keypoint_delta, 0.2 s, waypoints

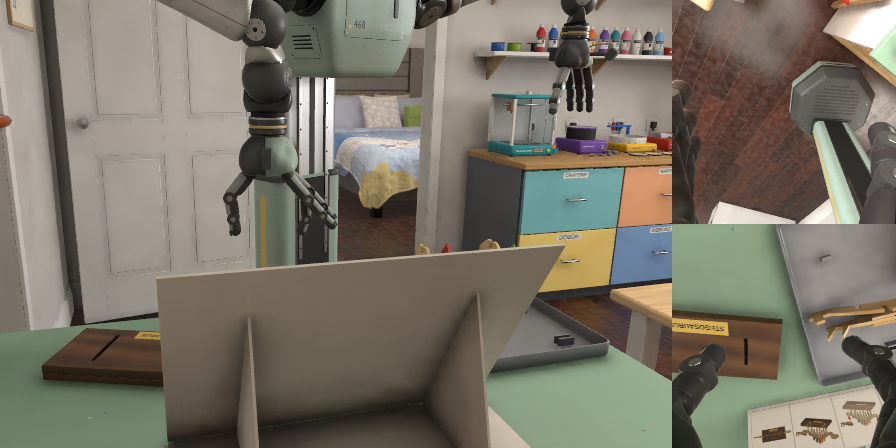R -106 243 939, 0 100 0, 100 0 8, 89, tips 0 -55 145, 23 103 129, 0 52 147, -23 100 131. L 537 68 1406, 0 100 0, -69 0 -72, 126, tips 0 76 145, 23 -74 147, 0 -74 147, -23 -74 147. Base. Camera 439, 0 25 97, 100 -1 0

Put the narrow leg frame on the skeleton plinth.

R543489513501499472497499530t500500500i500500501m500500500r500503497 L500500500500500500500500500 B500500500
